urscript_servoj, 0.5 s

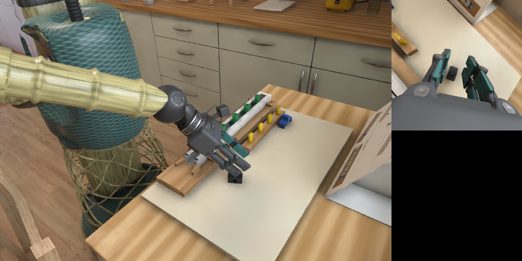R joints 127 25 55 120 72 30 62, 694 113 85, 45 50 -74, 74 -68 0, 37. Torso joints 449. Base. Camera 1089 -270 587, -67 45 -59, 60 79 -8
servoj([2.2222, 0.4364, 0.9683, 2.0886, 1.2497, 0.5256, 1.0832])
rq_move(171)
set_torso([0.449])
set_base([0.000, 0.000, 0.0000])

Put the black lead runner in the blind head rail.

servoj([2.1986, 0.4354, 0.9675, 2.0919, 1.2018, 0.5304, 1.1152])
set_base([0.000, 0.000, 0.0002])
